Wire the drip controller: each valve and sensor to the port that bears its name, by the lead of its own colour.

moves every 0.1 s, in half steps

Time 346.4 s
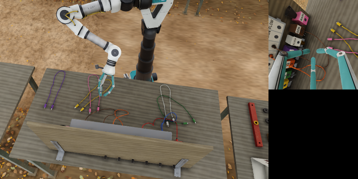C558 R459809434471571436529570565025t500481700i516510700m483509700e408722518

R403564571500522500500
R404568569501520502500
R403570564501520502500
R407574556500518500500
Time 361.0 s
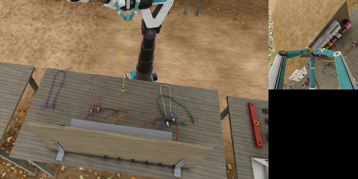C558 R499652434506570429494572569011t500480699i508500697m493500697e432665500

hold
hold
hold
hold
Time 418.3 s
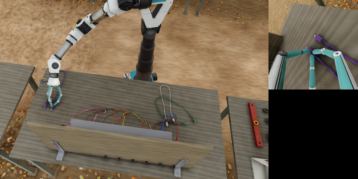C558 R369854434492571430508571570010t500481700i508500697m493500697e424775556

R510456513
R525432516
R545422518
R577420513503498500500
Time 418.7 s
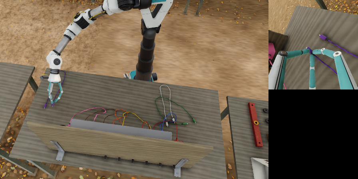C558 R373844437491571430508571570010t500481700i508500697m493500697e420768564

R603426508506498501500e462426543
R627442499512498498500e459422519
R636456492516500498500e461428493
R643470487522500495500e466442466
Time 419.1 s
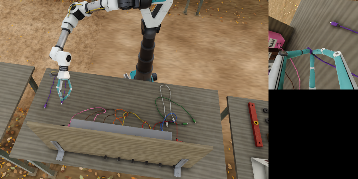C558 R393835436492575434507566575010t500481700i508500697m493500697e413754569

R644478483526500495500e472456446
R643484481528500496500e477468429
R639484482528502496500e475458413
R620486484522502498500e464408393
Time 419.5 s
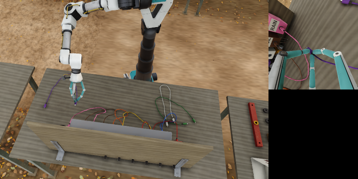C558 R417833434494584446509554584010t500481700i508500697m493500697e409748560

R605488488516500498500e465382385
R598492491513500497500e475380385
R608492491509500498500e491398382
R622490490e503402372
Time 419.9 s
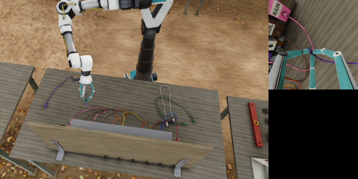C558 R434831432494588452510548587010t500481700i508500697m493500697e404729541

R637490489497500500500
R644490488492500499500e530428367
R644490488486500501500
R643492484480500501500
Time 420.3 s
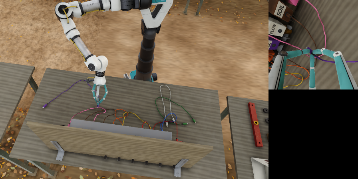C558 R457830429493585448509553584010t500481700i508500697m493500697e408715517

R639494472476500501500
R633496456474500500500
R613498431474500500500
R589502406476500501500
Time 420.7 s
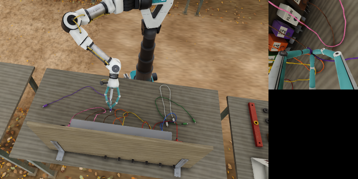C558 R478829419492576436508565576010t500481700i508500697m493500697e422711492

R552504388480500501500
R518506378486500501500
R494506383e508556497
R481504395e501548502
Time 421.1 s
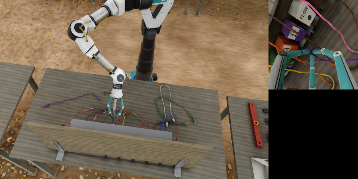C558 R482831398492571430508570571010t500481700i508500697m493500697e432715481

R472504420497500500500e498534504
R474498441e506508495
R484498467
R492496486
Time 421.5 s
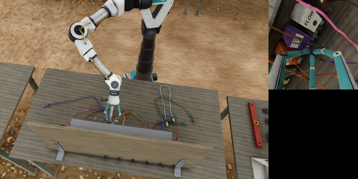C558 R478831388492571430508571570010t500481700i508500697m493500697e432719481

hold
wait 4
R501498504
hold
R501498504
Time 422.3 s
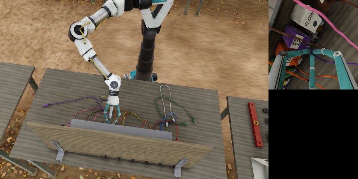C558 R477831388492571430508571570010t500481700i508500697m493500697e432719481

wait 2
R500498497498502501500
R498498491
R499498486498504501500
R498496484
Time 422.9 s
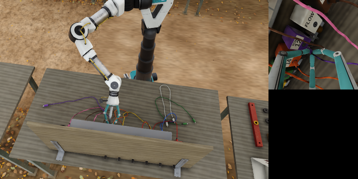C558 R477831387491570429508571570010t500481700i508500697m493500697e432720481

R499496483
R499496483
R499494483
R500494484
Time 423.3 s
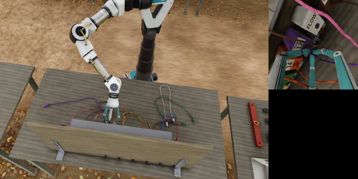C558 R476831383490570429509571570010t500481700i508500697m493500697e434720480

R499492483
R498490481
R497486477
R498486471497500500500
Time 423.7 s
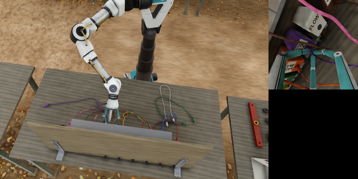C558 R476831381490570430509571570011t500481700i508503697m493504697e435720479

R498486468e511496491
R497486467e513496490
R495484465i481491493e513492487
R497488467i481491493
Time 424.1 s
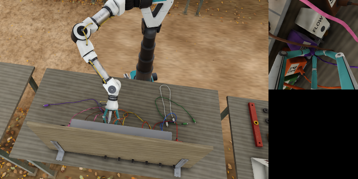C558 R476829378490570430509571570016t500481700i508509698m493510697e436719478

R496488470
R495490474
R498498484
R499504496
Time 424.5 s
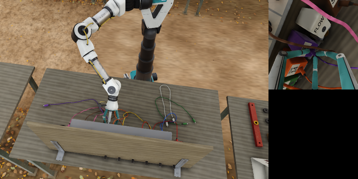C558 R476829378491571430509571570020t500481700i507512698m492513697e436718477

R500508503
R502510509
R502510516
R504510518
